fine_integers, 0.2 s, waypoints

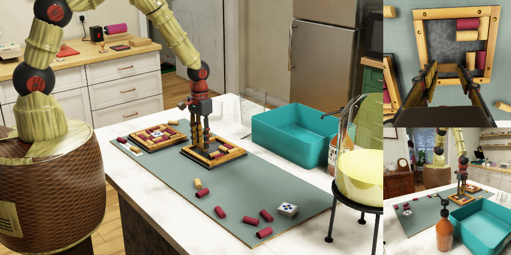R 487 -328 68, 0 -1 -100, -36 -93 0, 44. Base. Camera -879 -1191 832, 76 51 -40, 54 -84 -5
48708,-32753,6840,30826,-5812,38,4408,0,0,0

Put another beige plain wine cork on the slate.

48696,-32722,5793,30907,-5820,-71,3983,-9,-109,-1
